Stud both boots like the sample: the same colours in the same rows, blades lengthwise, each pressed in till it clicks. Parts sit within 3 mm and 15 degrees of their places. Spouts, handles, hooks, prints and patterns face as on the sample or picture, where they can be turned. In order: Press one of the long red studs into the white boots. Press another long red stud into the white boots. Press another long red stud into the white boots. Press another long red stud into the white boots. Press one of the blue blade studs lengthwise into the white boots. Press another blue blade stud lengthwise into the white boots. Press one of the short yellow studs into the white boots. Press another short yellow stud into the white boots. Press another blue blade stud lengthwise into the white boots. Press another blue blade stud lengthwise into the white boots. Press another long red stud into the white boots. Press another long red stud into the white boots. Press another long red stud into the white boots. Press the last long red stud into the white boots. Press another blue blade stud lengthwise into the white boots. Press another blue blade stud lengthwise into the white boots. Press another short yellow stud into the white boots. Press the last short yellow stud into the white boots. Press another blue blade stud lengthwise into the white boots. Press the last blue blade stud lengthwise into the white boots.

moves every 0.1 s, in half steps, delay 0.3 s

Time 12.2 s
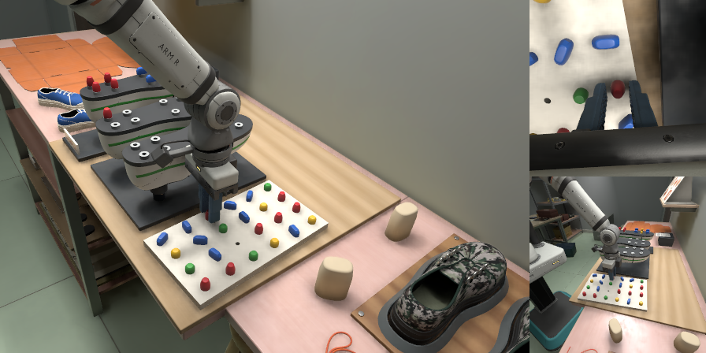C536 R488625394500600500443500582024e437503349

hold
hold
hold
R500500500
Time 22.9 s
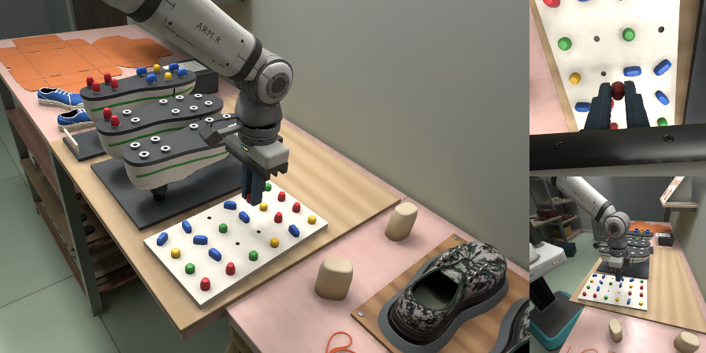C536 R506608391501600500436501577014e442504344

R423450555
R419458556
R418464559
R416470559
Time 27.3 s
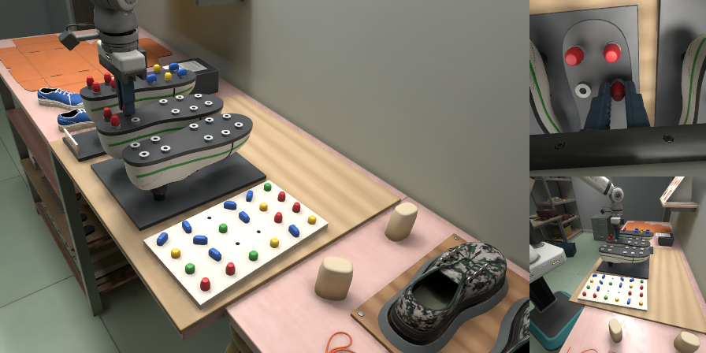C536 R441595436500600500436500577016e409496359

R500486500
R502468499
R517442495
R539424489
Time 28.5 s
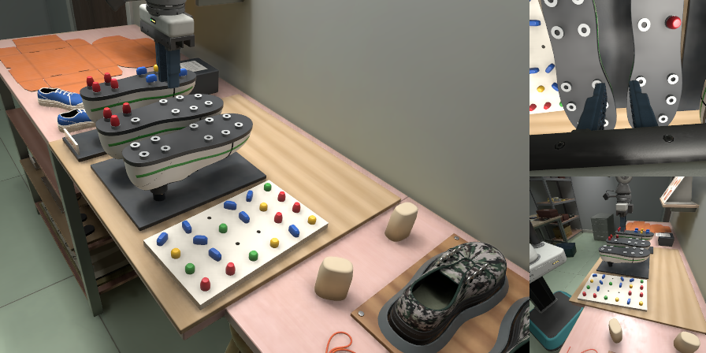C536 R467575428500600500436500577024e417495353

R601530468
R600538469
R596548470
R591556470
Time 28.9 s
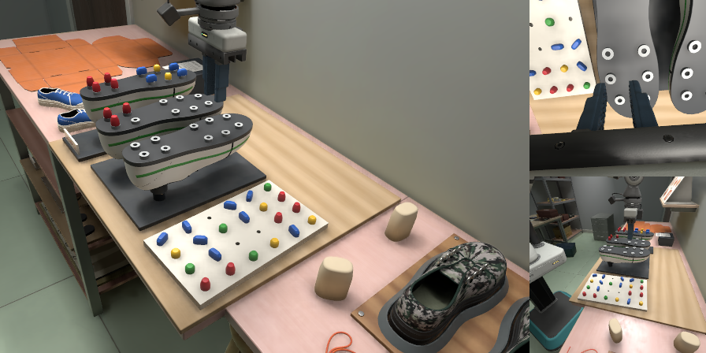C536 R489578422500600500436500577024e428500354

R584568473
R575578477
R562588482
R550594484
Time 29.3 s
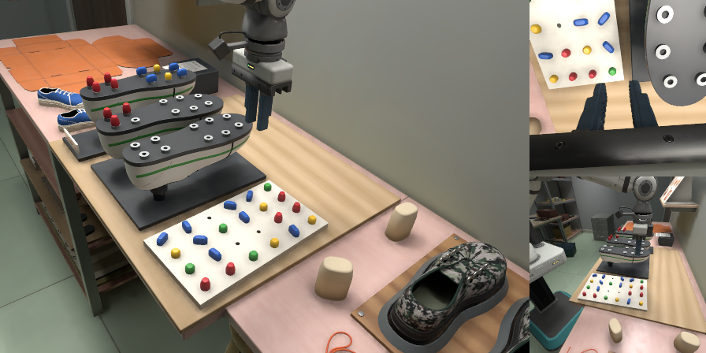C536 R509588416500600500436500577024e441510355

R534594489
R520586492
R507562495
R501538497
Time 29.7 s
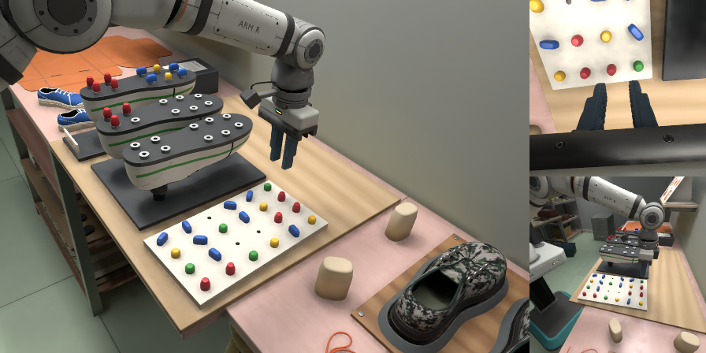C536 R521607412500600499436500577024e451522356

R500516500
R500506500
hold
hold
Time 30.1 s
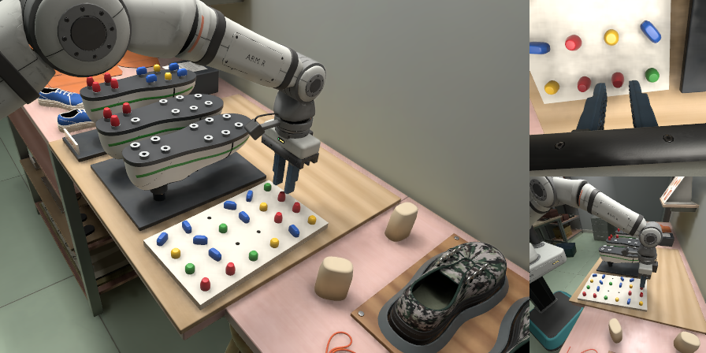C536 R523618411500600500436500577024e455529358

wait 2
R500518500
R500536500
R500538500
R499522498
hold
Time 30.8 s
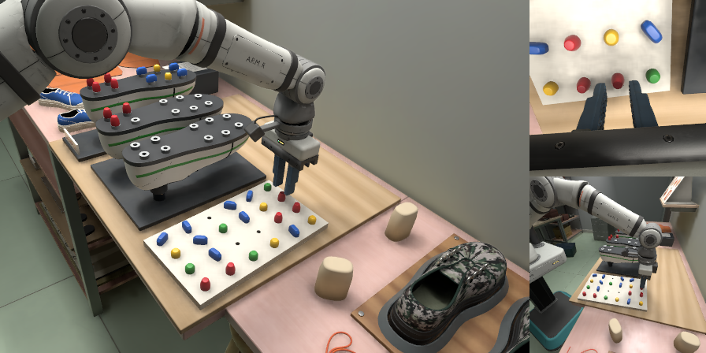C536 R523620411500600500436501577024e455529358

hold
hold
R500500500500502500476
hold
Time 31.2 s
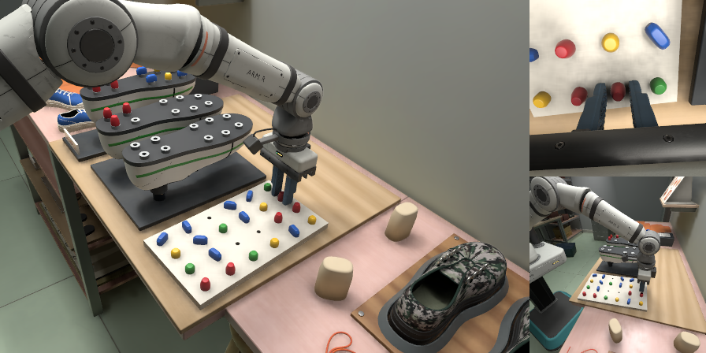C536 R523625411500600500436501577024e456532359

hold
hold
R498498501
hold
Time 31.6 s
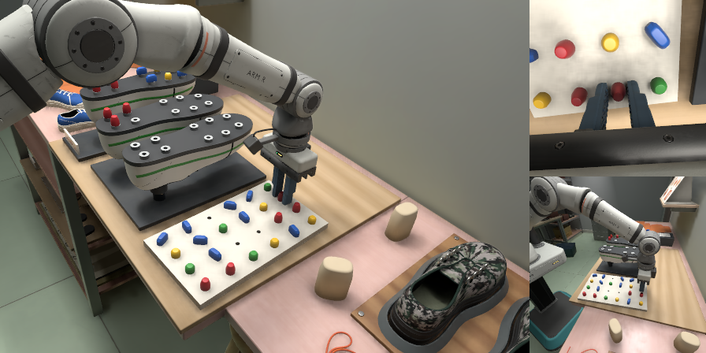C536 R523625411500600500437500577016e456532359

R500490500
R500476500
R496450501
R486422503
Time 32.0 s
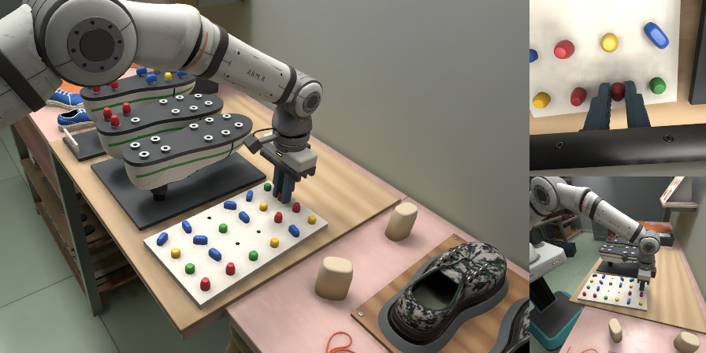C536 R523625411500600500437500577015e456532359

R473404507
R452400510
R435408515
R419420519
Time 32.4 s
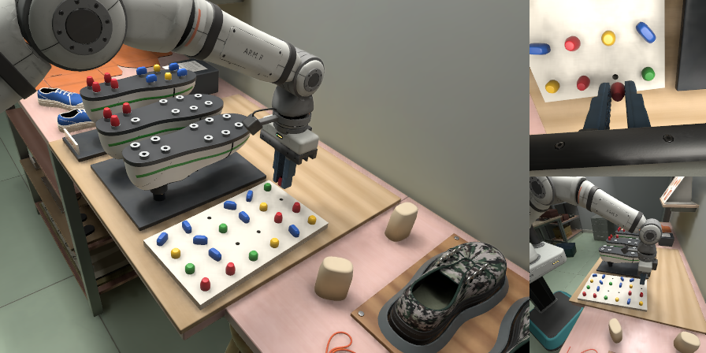C536 R522613412500600500437500577015e454527358

R407436522
R401450522
R396462524
R392472526
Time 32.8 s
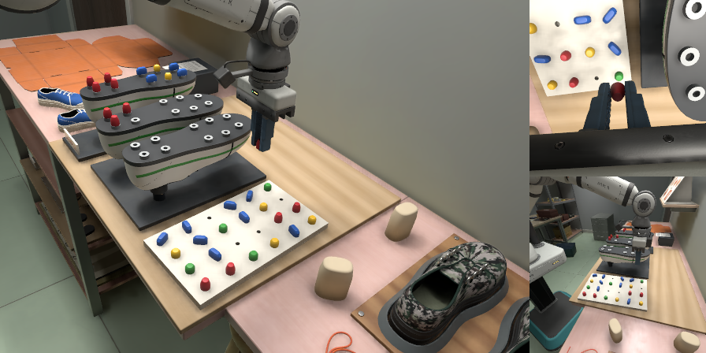C536 R507595415501600500437501577015e443513355

R389480525
R389486525
R387492525
R388496527
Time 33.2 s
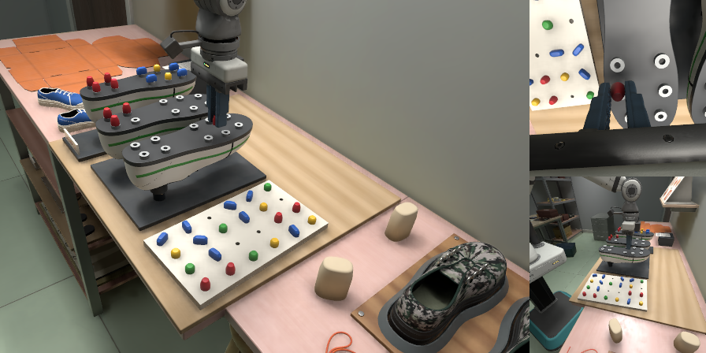C536 R485588420501600500437501577015e430501354

R394500525
R403504521
R423506518
R447506513
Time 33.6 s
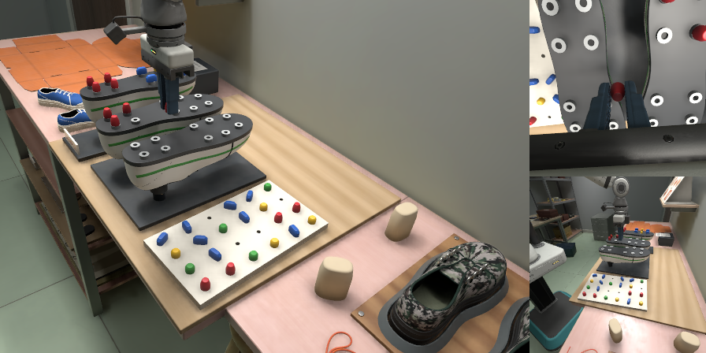C536 R462587425501600500437501577015e417495353

R471504507
hold
hold
hold
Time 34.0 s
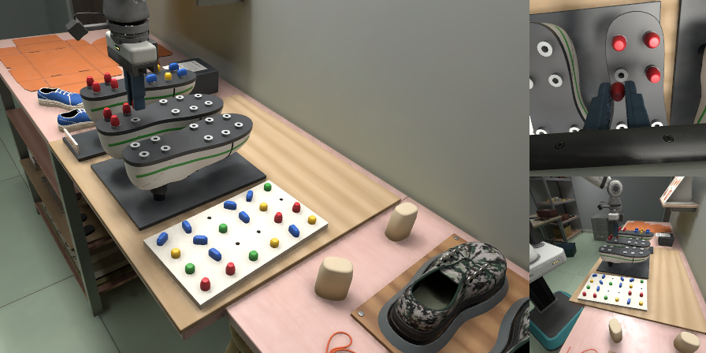C536 R448588428500600500437501577015e410492353

R500512500
R500524500
R500526500
R499520498
R499516498
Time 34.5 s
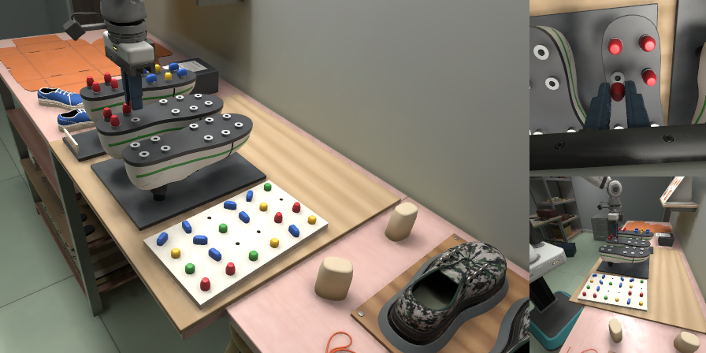C536 R447589428500600500437500577015e410492353

R500514500
R500516500
R500518500
R500522500
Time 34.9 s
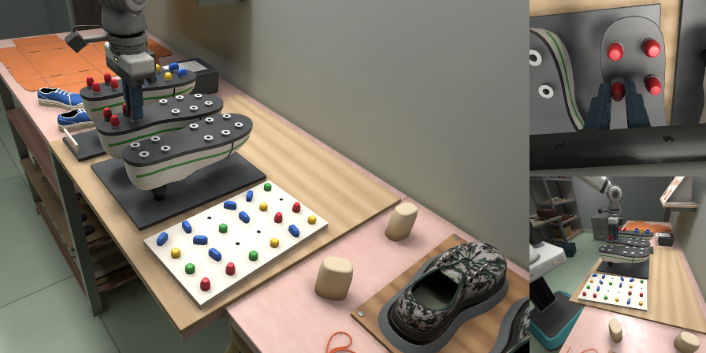C536 R447593428500600500437500577015e410493355

R500530500
R500538500
R499544498
hold
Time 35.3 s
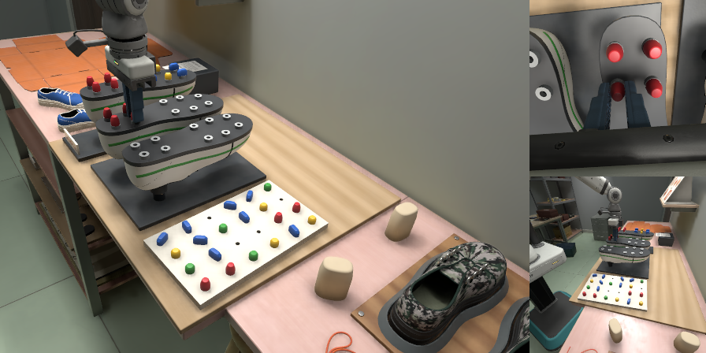C536 R447595428500600500437500577015e411494355

R500540500
R500528500
R500514500
R500504500
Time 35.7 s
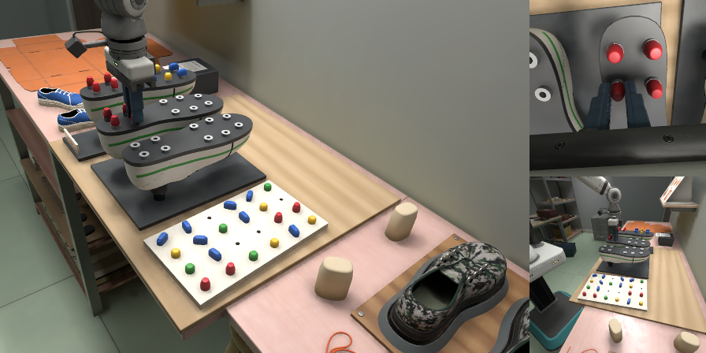C536 R447595428501600501437500577015e411494355

R500496500
R500494500
hold
hold
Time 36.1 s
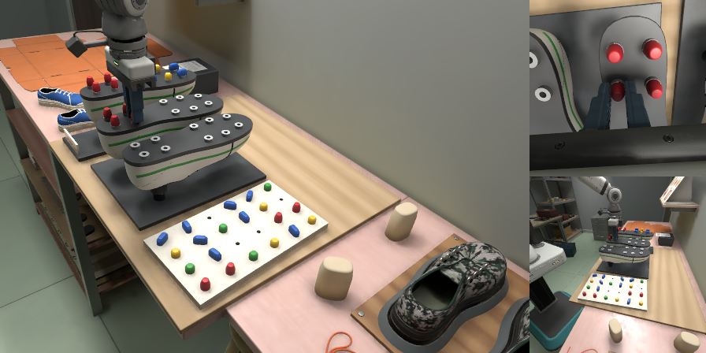C536 R447595428500600500437500577015e411494355

R500500500500500500500
hold
hold
hold
hold
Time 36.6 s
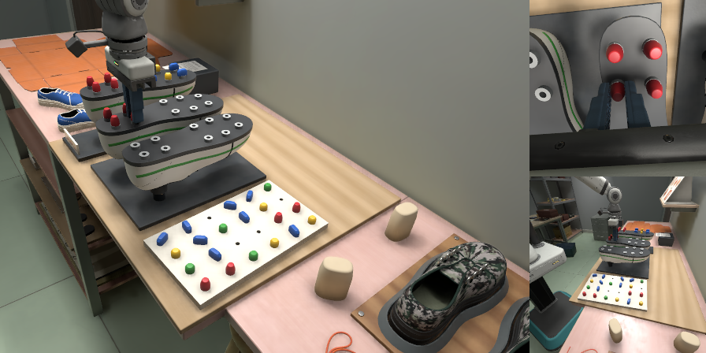C536 R447595428500600501437500577015e411494355

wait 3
R500500500500500500510
R500500500500500500509
hold
hold
R500496500
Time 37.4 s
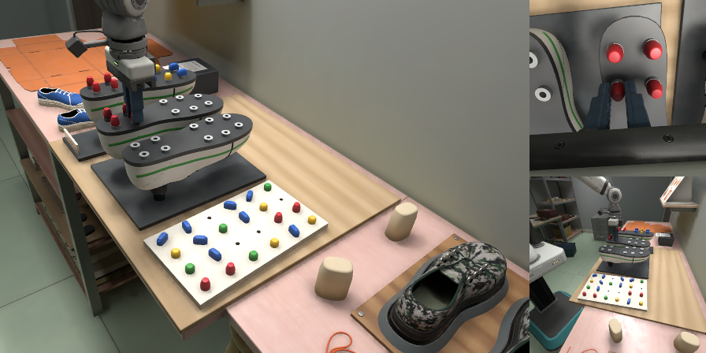C536 R447595428500600501437500577017e411493355

R500482500
R504464499
R514438492
R532420483
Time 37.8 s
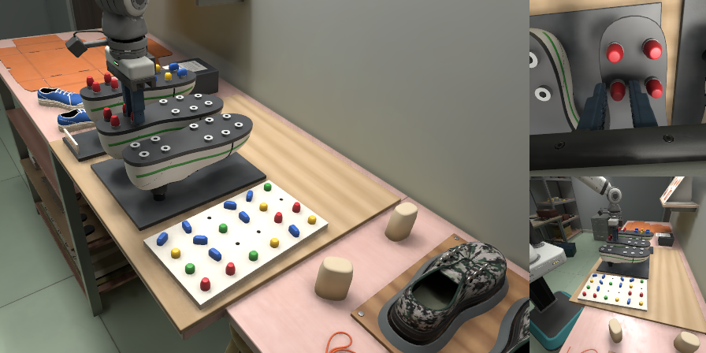C536 R447595428500600500437500577024e411494355

R556422469498502501500
R578442458499506503500
R591468453500520504500
R594492450498532505500
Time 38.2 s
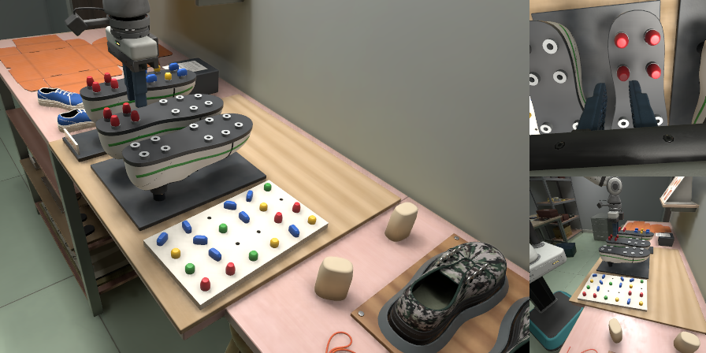C536 R450583427500600500437500577024e410491351

R594514450498538505500
R593532452498538505500
R587550453498538505500
R578564458498538505500
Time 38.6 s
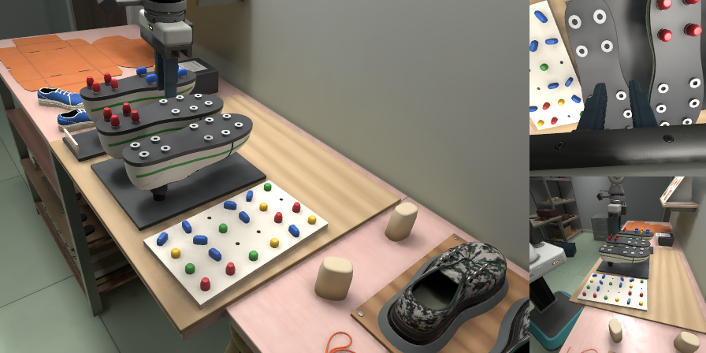C536 R468575417497600500447499585024e417491346

R565578463498538505500
R556588469498538505500
R544596476498540505500
R532600483498538505500
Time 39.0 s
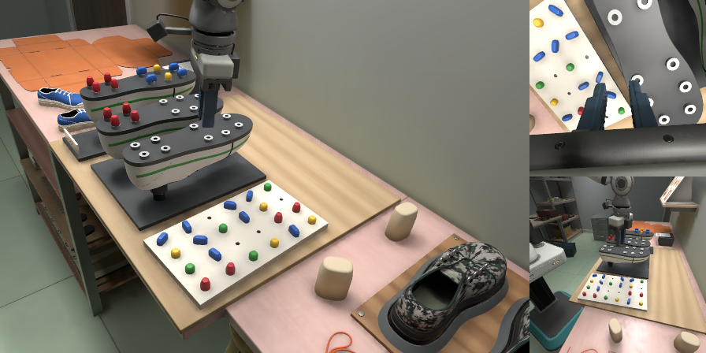C536 R486585408493600500473498596024e428496347

R521596487500534504500
R512584491500530504500
R505558496499522503500
R499536498500512500500
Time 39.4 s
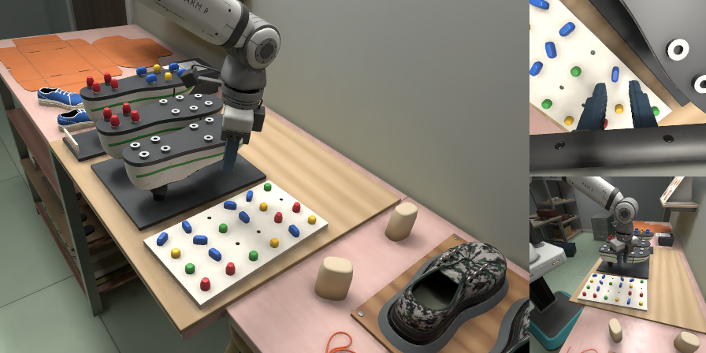C536 R496604403488599501500499600024e439505349

R498516501500506500500
hold
hold
hold
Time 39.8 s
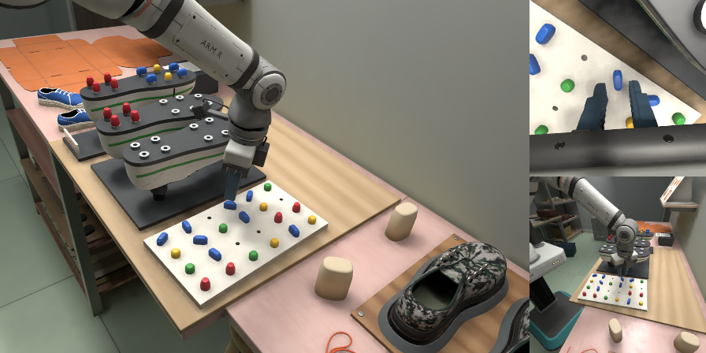C536 R497618402486599502517500599024e445511351

hold
hold
R500520500
R500538500
R500538500
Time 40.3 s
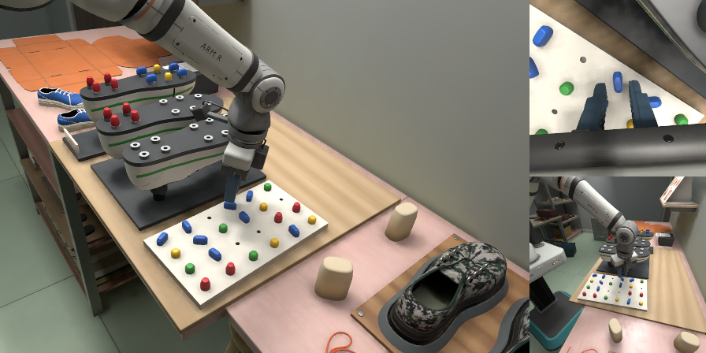C536 R497618402486599502518500598024e445511351

R500522500
hold
hold
R500500500500498500476
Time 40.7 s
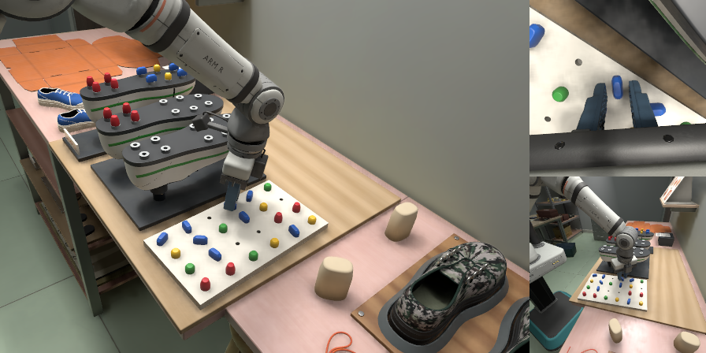C536 R498624402486599502518500598024e446514353

hold
hold
hold
hold
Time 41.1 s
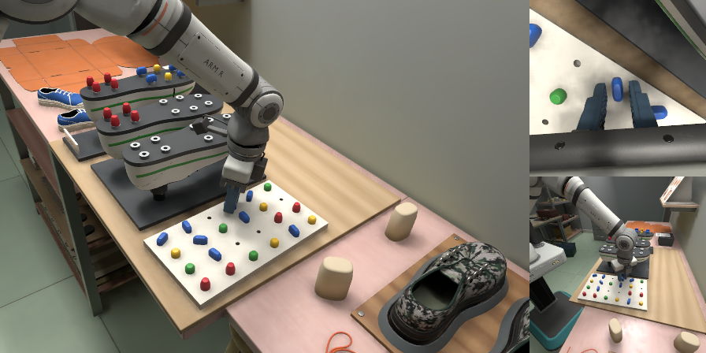C536 R497625402486599502517500599024e447514353

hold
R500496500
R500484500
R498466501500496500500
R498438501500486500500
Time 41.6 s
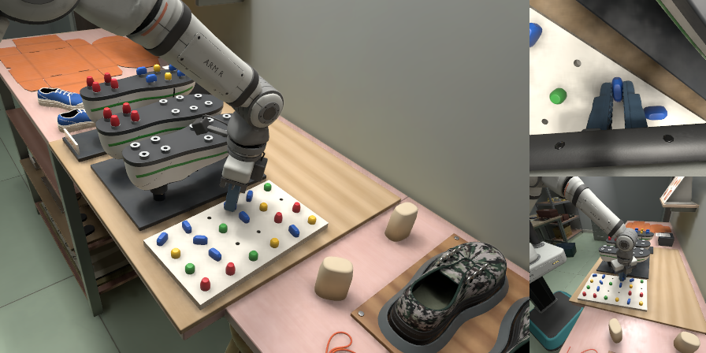C536 R497625402486599502517500599011e447514353

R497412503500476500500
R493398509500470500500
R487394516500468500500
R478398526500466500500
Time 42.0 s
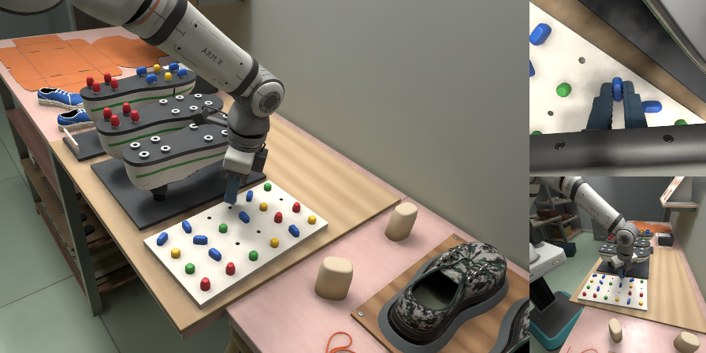C536 R497618402486599502513500599011e445511352

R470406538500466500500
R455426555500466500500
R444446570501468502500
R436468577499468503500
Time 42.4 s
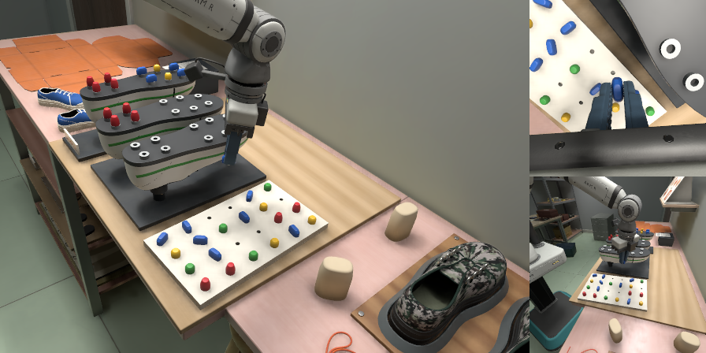C536 R495597405487599499490500599011e438504350

R434486582500468500500
R432500583500466500500
R430506584500466500500
R430510584500468500500
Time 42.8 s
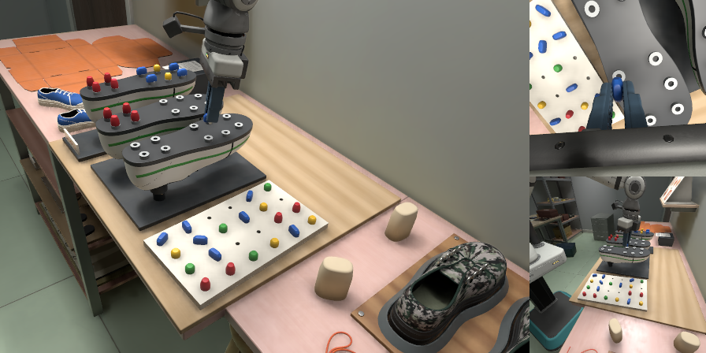C536 R484584418487599495467500594011e432503355

R432512583501470502500
R437512575503478501500
R445512567502488499500
R459506549
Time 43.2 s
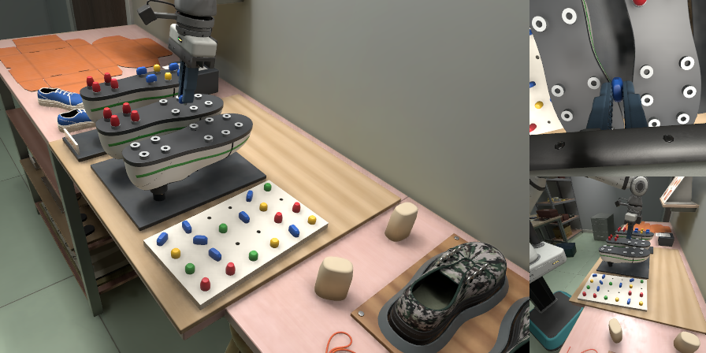C536 R469585436489599492445501584011e426508365

R475504529
R490502513
hold
hold
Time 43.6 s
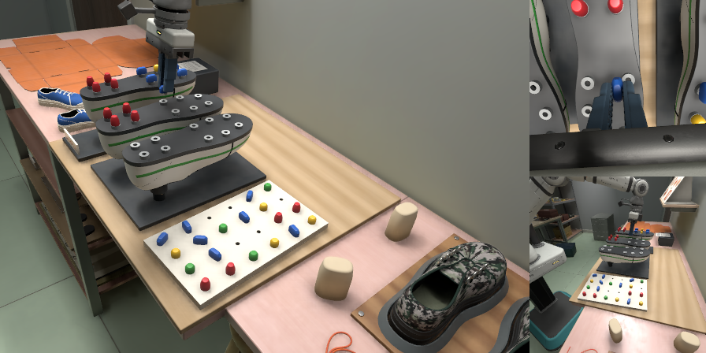C536 R457587450490599491436500577011e422515374

hold
hold
hold
R502512499
R502522499
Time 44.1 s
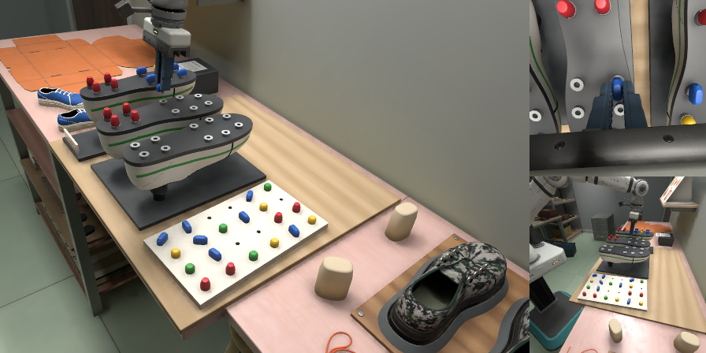C536 R456588451490599491437500577011e421516375

R502526499
R500520500
R500514500
R500514500
R500518500
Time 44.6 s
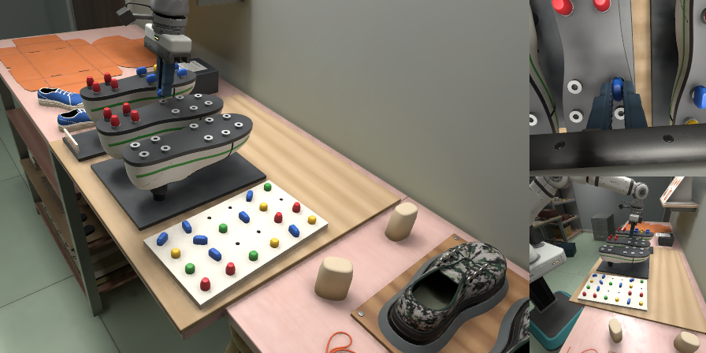C536 R456591451489599491437500577011e421516375

R500520500
R500528500
R500536500
R500546500
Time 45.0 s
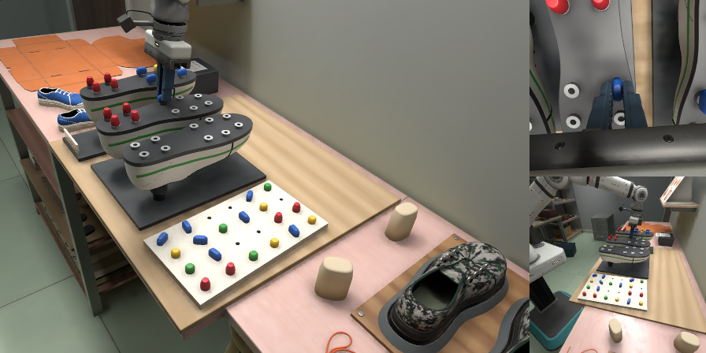C536 R456594451490599492437500577011e422517376

R500554500
R500554500
R500550500
R500536500
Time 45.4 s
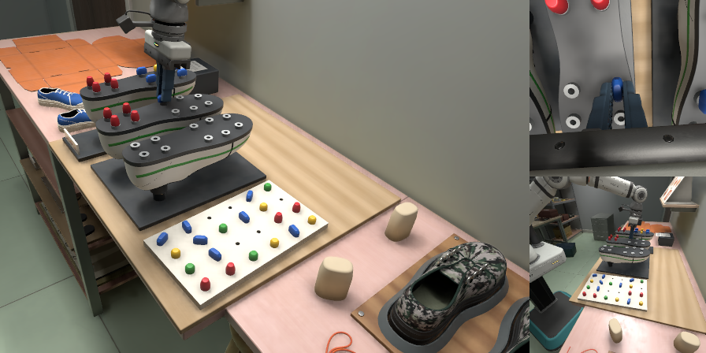C536 R456594451490599493437499577011e422517376

R500520500
R500508500
R500500500
R500498500
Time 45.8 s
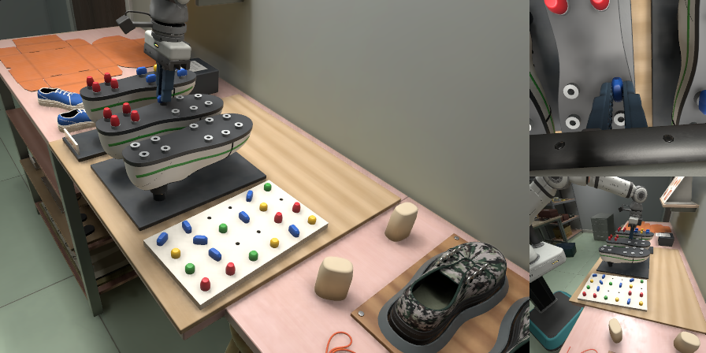C536 R456594451490599492437499577011e422517376

hold
hold
R500496500499500503513
hold
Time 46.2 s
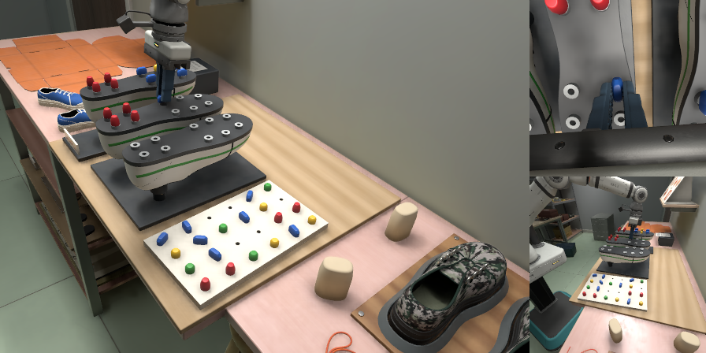C536 R456594451490599492437500577011e421517375

hold
hold
hold
R500502500
R500494500
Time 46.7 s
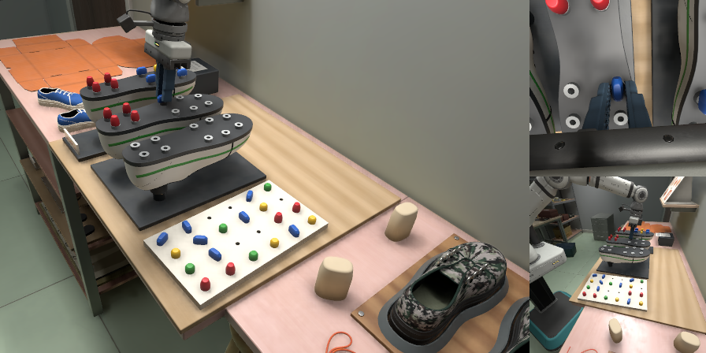C536 R456594451489599492436500577020e422517376

R500480500
R507458495503494497500
R516432487507486495500
R534422471510480494500
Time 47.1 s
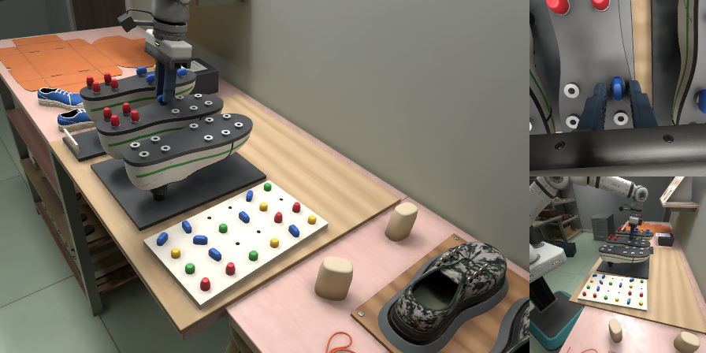C536 R456593451489599491436500577024e422517376

R553430455512476493500
R568450443512472493500
R576470437512472493500
R579490434512474493500
